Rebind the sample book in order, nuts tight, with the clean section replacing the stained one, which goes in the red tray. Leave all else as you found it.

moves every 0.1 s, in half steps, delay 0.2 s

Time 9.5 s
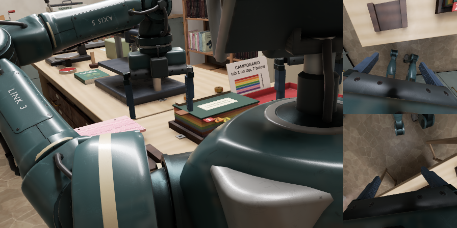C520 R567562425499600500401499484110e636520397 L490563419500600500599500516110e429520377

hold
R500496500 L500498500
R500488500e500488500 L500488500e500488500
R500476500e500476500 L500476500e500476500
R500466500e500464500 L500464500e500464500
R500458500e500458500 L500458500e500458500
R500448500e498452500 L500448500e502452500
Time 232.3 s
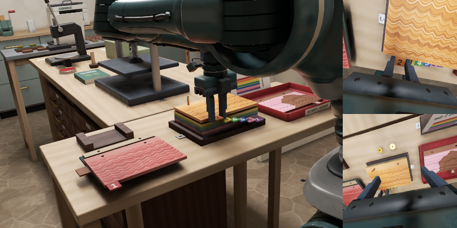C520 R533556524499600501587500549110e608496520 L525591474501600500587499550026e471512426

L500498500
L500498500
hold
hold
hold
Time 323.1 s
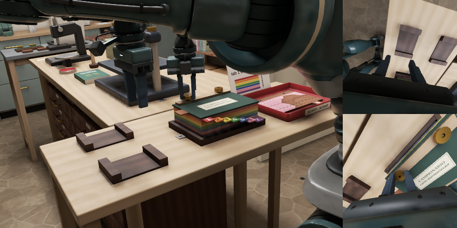C520 R505583507500600501599501483025e580521513 L476563440501600500450501587050e449497370

R498500500501598504500e504500501
R498500500501576504500
R498498500501544504500
hold
hold
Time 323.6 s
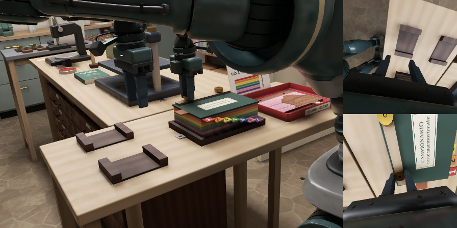C520 R505583507500600501547501412025e580522513 L476563440501600500450501587050e449497370

hold
R500498500502496502510
R500498500502488502500
R502500500500468500500
R500502500500442500500
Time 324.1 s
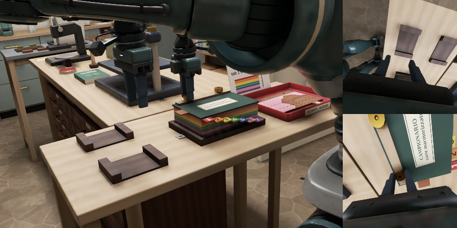C520 R505582507499600501542502409029e580522513 L476563440501600500450501587050e449497370

R500502502502416498500
R500500500502396498500
R500500498500388498500
R500500500500386498500
R500500500502386498500
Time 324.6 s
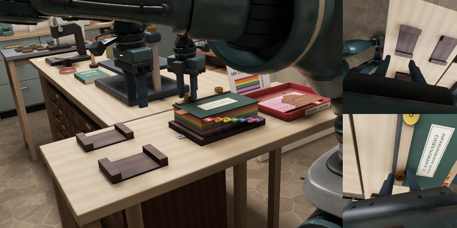C520 R505582507499600502585502447035e580521513 L476563440501600500450501587050e449497370

R500500500502386498500
R500500500500384498500
R500500500500386498500
R500500500502386498500
R500500500502386498500
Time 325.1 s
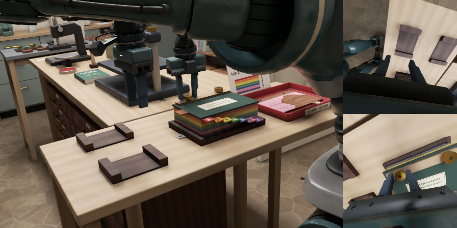C520 R505582507499600501589500545035e580520513 L476563440501600500450501587050e449497370

R500500500500384498500
R500500500500384498500
R500500500500384498500
R500500500500386498500
R500500500500386498500
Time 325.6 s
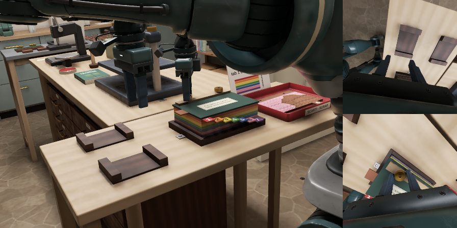C520 R505582507499600501507499600035e580519513 L476563440501600500450501587050e449497370

R500500500502386500500
R502500500502384500500
R502500502502386498500
R500500500500386498500
R498500500500386498500
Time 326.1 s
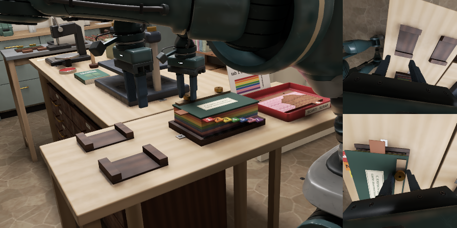C520 R505582507499600502418498558035e580518514 L476563440501600500450501587050e449497370

R500500500502386498500
R500500500502384498500
R500500500502384498500
R500500500500388498500
R500500500500404498500
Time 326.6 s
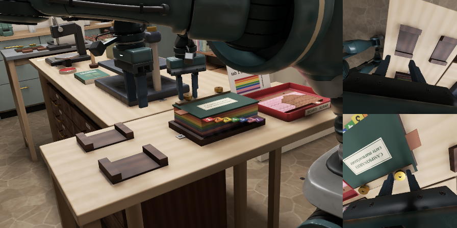C520 R505582507499600502408500460035e580517514 L476563440501600500450501587050e449497370

R500500500502426498481
R500500500502454498500
hold
R500500500500520500500
R500500500500554502500
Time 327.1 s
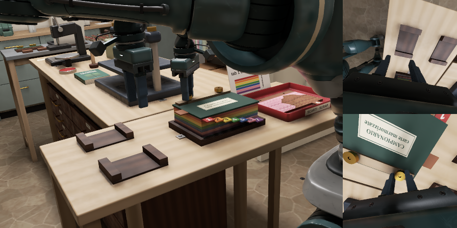C520 R505582507499600502461502408026e580516514 L476563440501600500450501587050e449497370

R500500500498586502500
R500500500498604502500
R500500500498614502500
R500500500499616504500
R500500500499618504500e502498502
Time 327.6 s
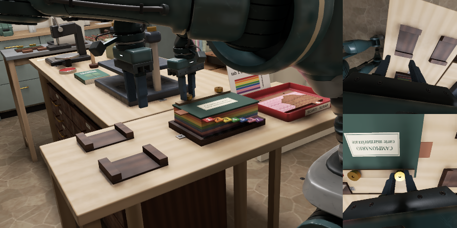C520 R505582507500600502420501440025e579517513 L476563440501600500450501587050e449497370

R500500500499616504500
R500500500501616504500
R500500500501616504500
R500500500501616504500
R500500500501616504500
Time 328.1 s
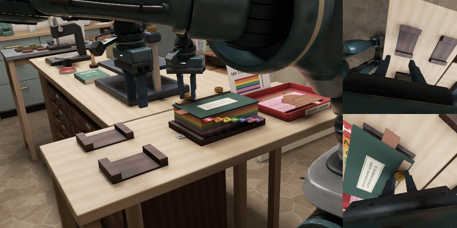C520 R505583507500600501408500538025e579517513 L476563440501600500450501587050e449497370

R500500500501618504500
R500500500501618504500
R500500500501616504500
R500500500501616504500
R500500500500616502500
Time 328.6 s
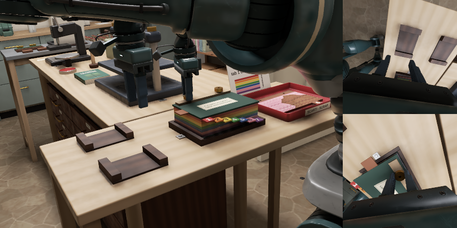C520 R505583507500600501487499599025e580519513 L476563440501600500450501587050e449497370

R500500500498616502500
R500500500499616504500e500496502
R500500500501616504500
R500500500498616502500
R500500500498616502500
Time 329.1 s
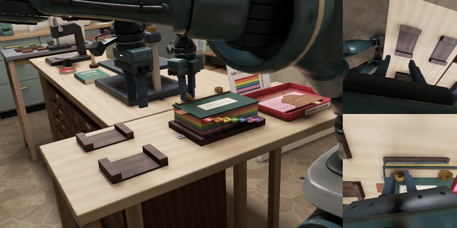C520 R505583507499600501579500561025e580520513 L476563440501600500450501587050e449497370

R500500500499616504500
R500500500501616504500
R500500500501616504500
R500500500501614504500
R500500500501598504500
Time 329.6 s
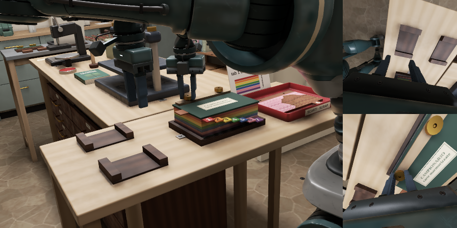C520 R505583507500600502593501463025e580521513 L476563440501600500450501587050e449497370

R500500500501576504500
R500500500500544502500
R500500500500516502500
hold
hold
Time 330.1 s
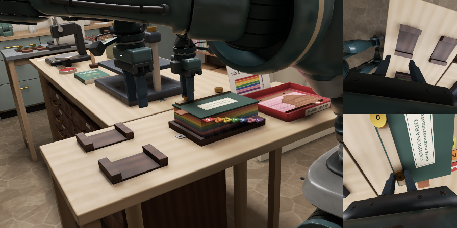C520 R505583507500600501542501409025e580522513 L476563440501600500450501587050e449497370

R500500500500496502510
R500500500500488502500
R500500500502466500500
R500500500502442500500
R498500500500416498500
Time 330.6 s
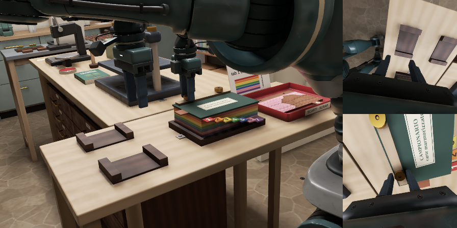C520 R505583507499600501544502410035e581522513 L476563440501600500450501587050e449497370

R498500500500398498500
R498500500500388498500
R500500500502384498500
R502500500502384498500
R502500498500386498500
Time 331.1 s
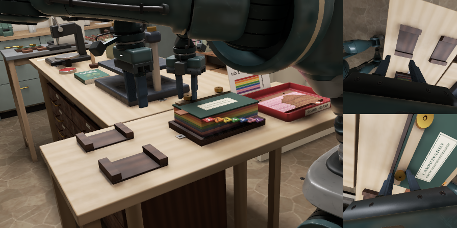C520 R505583507499600501594501465035e580521513 L476563440501600500450501587050e449497370

R500500500500386498500
R500500500500386500500
R500500500502384500500
R500500500502384498500
R500498500502386498500
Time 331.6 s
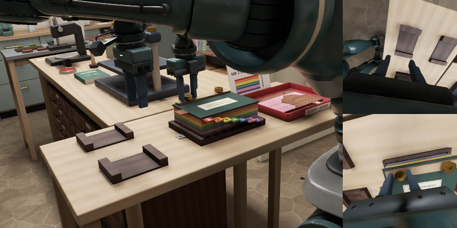C520 R505583506499600501579500562035e580520513 L476563440501600500450501587050e449497370

R500498500500386498500
R500500500500384498500
R500502500502386498500
R500500500502386498500
R500500500500386498500
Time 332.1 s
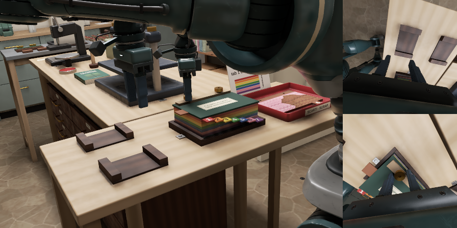C520 R505583507499600501487499599035e580518514 L476563440501600500450501587050e449497370

R500500500500386498500
R500500500502384498500
R500500500502384498500
R500500500500386498500
R500500500500386498500
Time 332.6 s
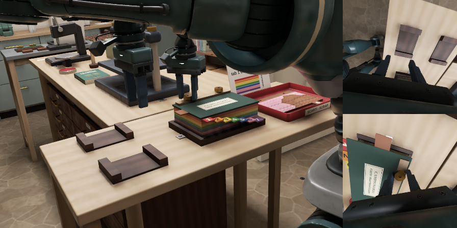C520 R505583507499600501408499540035e580518514 L476563440501600500450501587050e449497370

R500500502502386498500
R500500502502384498500
R500500500500388498500
R500500500500404498500
R500500500500424498481
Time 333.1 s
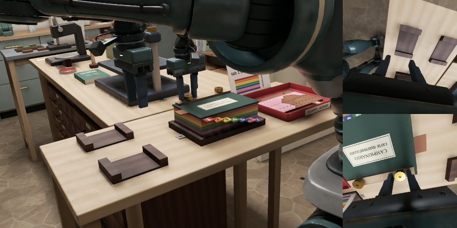C520 R505583507499600502419501442035e580517514 L476563440501600500450501587050e449497370

R500500500500452500500
R500500500500482500500
R500500500500520500500
R500500500500554500500
R500500500500586502500
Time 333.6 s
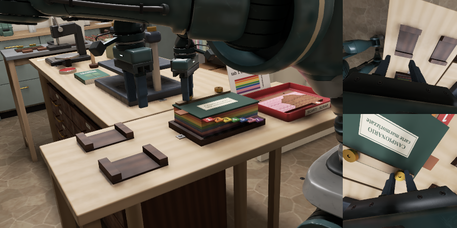C520 R505583507499600501463501407025e580516514 L476563440501600500450501587050e449497370

R500500500500606502500
R500500500500614502500
R500500500498616502500e498496500
R500500500499616504500
R500500500501616504500
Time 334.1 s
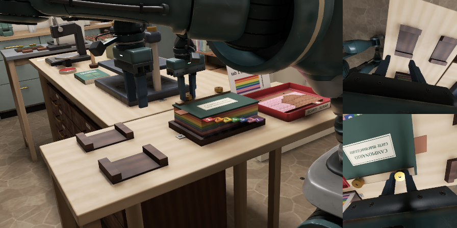C520 R505583507500600502409501458025e579517513 L476563440501600500450501587050e449497370

R500500500501616504500
R500500500499616504500
R500500500501616504500
R500500500501616504500
R500500500501616504500
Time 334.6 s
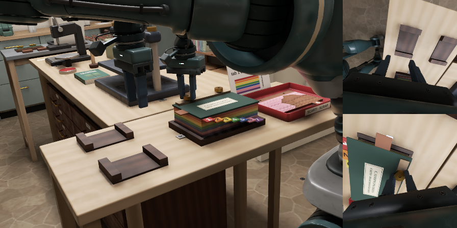C520 R505583507500600501418500557025e579517513 L476563440501600500450501587050e449497370

R500500500501616504500
R500500500501616504500
R500500500500616502500
R500500500500618502500
R500500500500618502500
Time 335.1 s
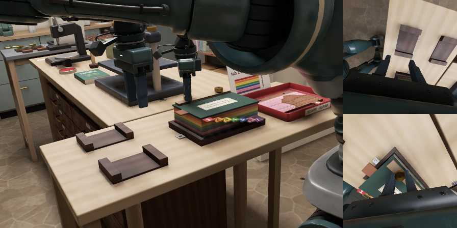C520 R505583507499600501507499600025e580519513 L476563440501600500450501587050e449497370

R500500500501618504500
R500500500501618504500
R500500500499616504500
R500500500499618504500
R500500500499618504500
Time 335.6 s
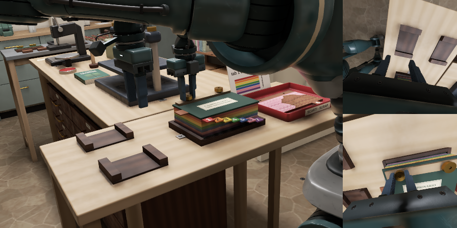C520 R505583507499600502590500544025e580520513 L476563440501600500450501587050e449497370

R500500500499618504500e504500501
R500500500499616504500
R500500500499614504500
R500500500500600502500
R500500500500580502500
